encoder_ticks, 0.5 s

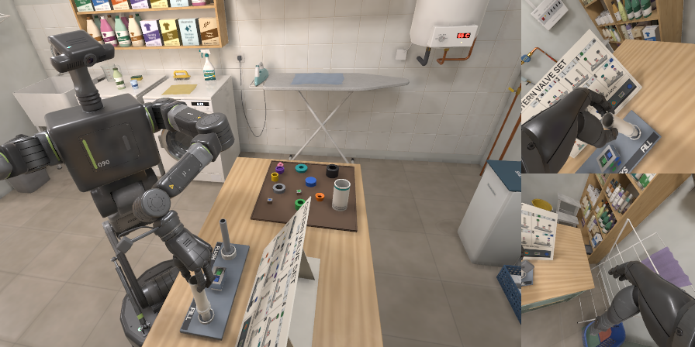R joints 112 43 -70 78 -103 97 -147, 544 -271 1318, 0 0 -100, 100 0 0, 96, tips 15 -12 123, 21 106 124, 4 106 125, -13 107 122, -28 104 102. L joints 96 10 -101 75 60 -80 95, 598 19 1026, 3 -4 -100, -91 -41 -1, 24, tips 14 -26 124, 24 -64 125, 6 -65 125, -10 -43 56, -22 -42 51. Torso joints 349. Base. Camera 1071 -82 1654, -68 46 -57, 59 80 -6
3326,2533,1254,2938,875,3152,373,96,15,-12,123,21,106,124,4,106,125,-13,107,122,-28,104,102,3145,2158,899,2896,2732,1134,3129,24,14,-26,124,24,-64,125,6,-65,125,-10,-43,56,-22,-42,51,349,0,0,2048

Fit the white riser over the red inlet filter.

3326,2533,1254,2938,875,3152,373,96,15,-12,123,21,106,124,4,106,125,-13,107,122,-28,104,102,3106,2150,864,2885,2703,1174,3160,8,16,-40,121,22,-56,123,6,-59,123,-10,-43,56,-21,-41,52,349,0,0,2048
